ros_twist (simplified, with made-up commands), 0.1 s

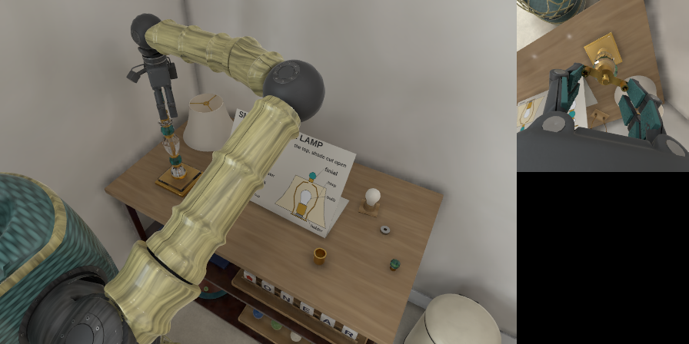R 637 195 317, 0 0 -100, 65 76 0, 69. Base. Camera 30 -544 943, 58 40 -71, 54 -84 -3

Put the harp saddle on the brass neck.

twist: {linear: {x: 0.002, y: 0.000, z: -0.004}, angular: {x: 0.00, y: 0.00, z: 0.00}}
gripper: {position: 0.058}
cmd_vel: {linear: {x: 0.000, y: 0.000}, angular: {z: 0.00}}
